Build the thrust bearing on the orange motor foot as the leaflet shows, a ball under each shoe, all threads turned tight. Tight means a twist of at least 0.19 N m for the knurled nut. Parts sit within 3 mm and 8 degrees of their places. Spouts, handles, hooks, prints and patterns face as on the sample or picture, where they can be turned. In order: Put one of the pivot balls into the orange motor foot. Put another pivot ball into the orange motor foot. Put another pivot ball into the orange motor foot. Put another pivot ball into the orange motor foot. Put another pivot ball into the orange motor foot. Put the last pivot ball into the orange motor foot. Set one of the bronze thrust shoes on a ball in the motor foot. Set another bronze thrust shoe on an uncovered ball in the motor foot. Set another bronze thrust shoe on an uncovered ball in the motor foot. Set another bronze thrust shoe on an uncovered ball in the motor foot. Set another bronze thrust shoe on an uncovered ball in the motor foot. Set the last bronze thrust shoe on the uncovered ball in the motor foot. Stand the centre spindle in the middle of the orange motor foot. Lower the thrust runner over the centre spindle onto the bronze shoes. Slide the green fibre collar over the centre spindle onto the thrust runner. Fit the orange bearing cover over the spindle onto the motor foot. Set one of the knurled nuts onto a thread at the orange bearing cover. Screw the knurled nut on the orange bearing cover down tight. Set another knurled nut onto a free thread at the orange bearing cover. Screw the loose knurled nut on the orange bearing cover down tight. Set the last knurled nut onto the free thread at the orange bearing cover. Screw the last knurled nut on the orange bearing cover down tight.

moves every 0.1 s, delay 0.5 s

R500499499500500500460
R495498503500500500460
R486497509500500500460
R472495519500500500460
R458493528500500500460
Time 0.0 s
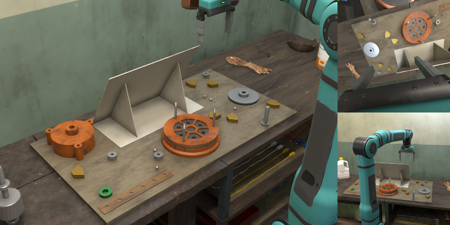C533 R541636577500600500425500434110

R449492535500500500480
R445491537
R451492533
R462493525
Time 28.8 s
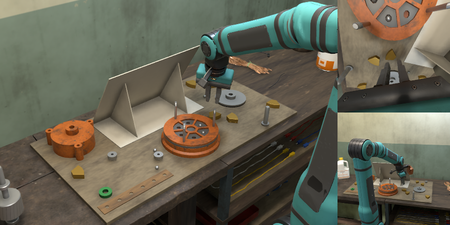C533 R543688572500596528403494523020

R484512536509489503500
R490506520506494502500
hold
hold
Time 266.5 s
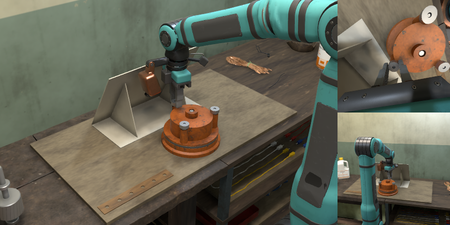C533 R511682550500600500550500414037

hold
R501499500500493500500
hold
hold
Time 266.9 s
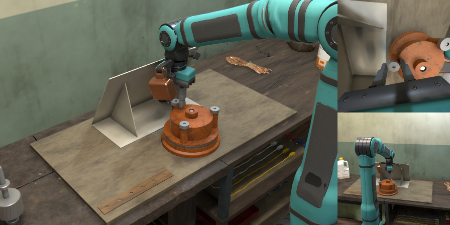C533 R511682550500600500593500463036

hold
R500499499500519500483
R500499499500538500500
R500499499500554500500
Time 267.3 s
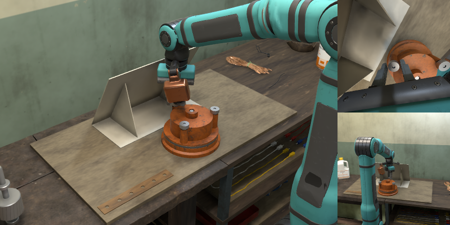C533 R511682550500600500600500490036

R500499499500559500500
R500499499500560500500
R500499499500557500500
R500499499500541500500
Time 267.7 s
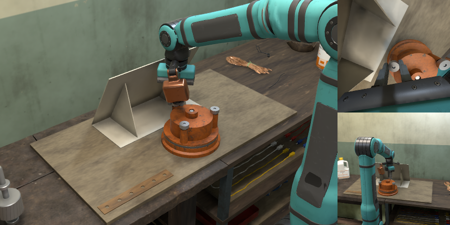C533 R511682550500600500597500474027

R500499499500523500500
hold
hold
hold
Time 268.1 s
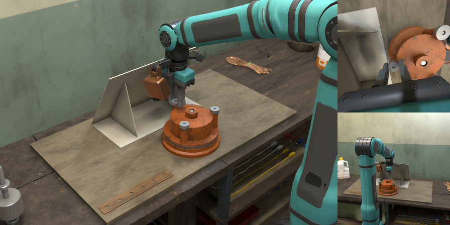C533 R511682550500600500560500420027

hold
R500499499500480500510
R500499500500461500508
R500499500500445500500
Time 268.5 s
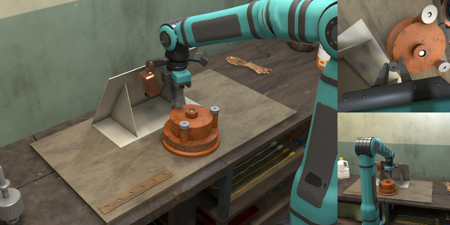C533 R511682550500600500542500409027

R500498500500440500500
R500498499500439500500
R500498499500443500500
R501499499500459500500
R501499500500478500500
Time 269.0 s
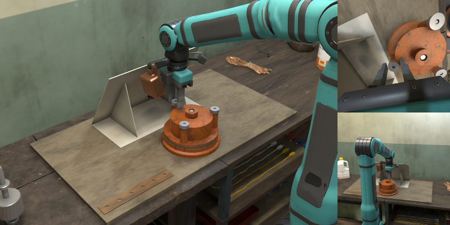C533 R511682550500600500569500428035

hold
hold
hold
R500499499500519500484
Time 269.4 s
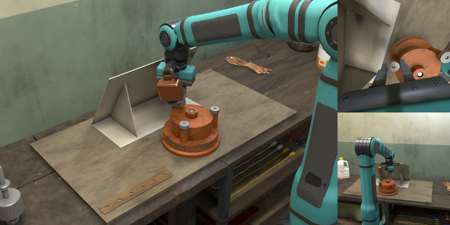C533 R511682550500600500599500484035

R500499499500539500500
R500499499500555500500
R500499499500560500500
R500499499500560500500
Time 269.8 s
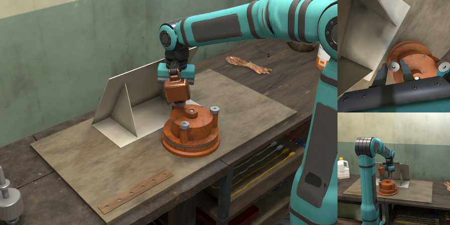C533 R511682550500600500600500491035

R500499499500557500490
R500499499500541500500
R500499499500523500500
hold
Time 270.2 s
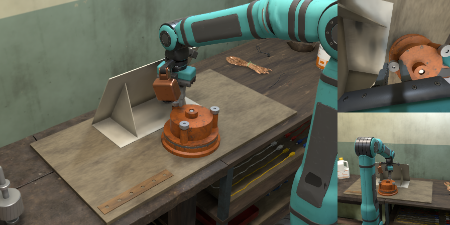C533 R511682550500600500583500444027

hold
hold
hold
R500499499500480500510
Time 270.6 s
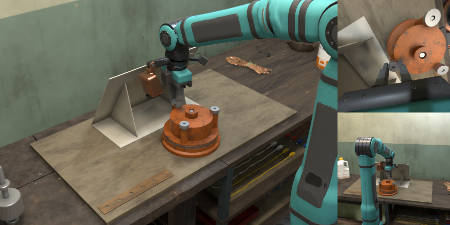C533 R511682550500600500544500410027

R500499499500461500508
R500499500500445500500
R500499500500441500500
R500499500500440500500
R500499499500443500500
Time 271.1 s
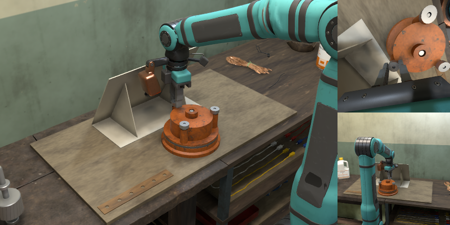C533 R511682550500600500542500409027

R501499499500459500500
R501499499500478500500
hold
R500499500
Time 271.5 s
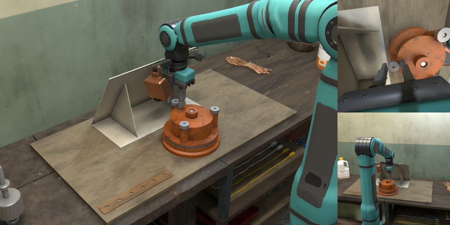C533 R511682550500600500586500448035

hold
R500499500500500500500
hold
R501499499500510500484
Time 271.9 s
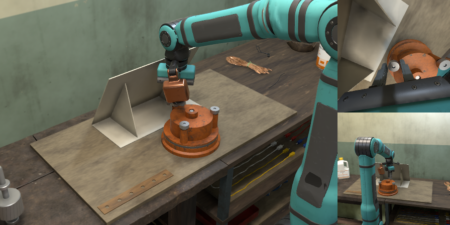C533 R511682550500600500600500490035

R501499499500529500500
R501499499500546500500
R500499499500556500500
R500499499500559500500
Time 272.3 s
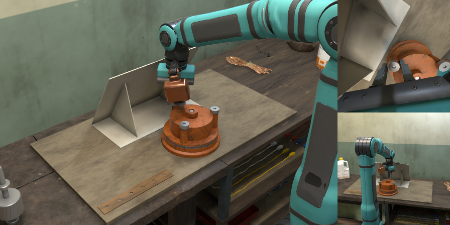C533 R511682550500600500600500491035

R500499499500560500500
R500499499500550500500
R500499499500532500500
hold
